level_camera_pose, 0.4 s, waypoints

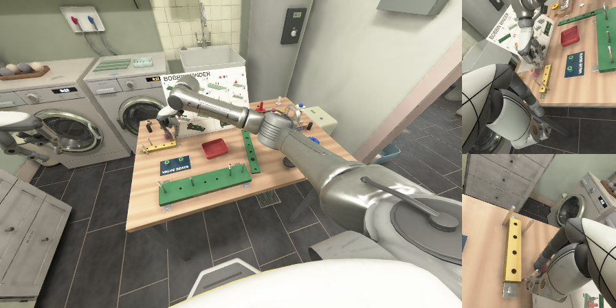R -264 455 536, 0 100 0, -99 0 15, 6, tips 16 34 134, 17 67 136, 7 47 80, -11 43 71. L -488 309 279, 0 100 1, -61 1 -79, 5, tips 16 -35 134, 17 -66 136, 7 -47 80, -11 -43 71. Base. Head -18 48. Camera 513, 0 74 67, 100 0 0
R434614384500600500401500515006t500500500i500500500m500500500r500500500 L378577320500600501439501421005t500500500i500500500m500500500r500500500 B500500500 E500500

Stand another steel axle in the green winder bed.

R434614384500600500401500515007i501500500m500499500r500500501 Lt499500500m500501499r500500499
